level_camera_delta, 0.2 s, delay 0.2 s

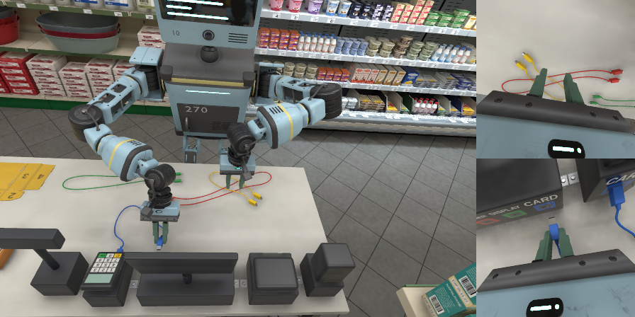R -178 755 408, 1 87 -49, -100 0 -3, 15. L 48 664 575, -1 100 0, -100 -1 -6, 34. Base. Camera 1665, 6 68 73, 100 -9 0

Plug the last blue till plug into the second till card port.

R509504485499500500485 L499499501 B500500500
